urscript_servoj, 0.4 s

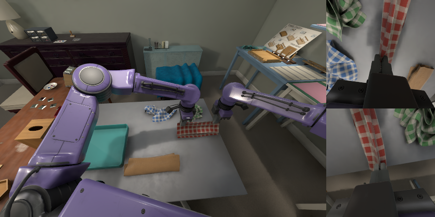R joints 115 37 58 93 -44 -88 -34, 539 -185 86, -1 0 -100, 96 29 -1, 2. L joints 114 11 63 89 -40 -84 19, 483 -8 87, -1 1 -100, -95 -30 1, 6. Torso joints 637. Base. Camera 127 18 591, 64 15 -75, 23 -97 0
servoj([2.0066, 0.6511, 1.0037, 1.6207, -0.7753, -1.5281, -0.6007]) # right
rq_move(249) # right
servoj([1.9903, 0.1932, 1.0957, 1.5560, -0.6988, -1.4579, 0.3317]) # left
rq_move(238) # left
set_torso([0.637])
set_base([0.000, 0.000, 0.0000])

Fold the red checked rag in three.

servoj([1.9866, 0.6301, 1.0034, 1.5882, -0.7843, -1.5151, -0.6151]) # right
rq_move(255) # right
servoj([1.9741, 0.1898, 1.0862, 1.5331, -0.7107, -1.4512, 0.3123]) # left
rq_move(243) # left
set_base([0.000, 0.000, 0.0001])
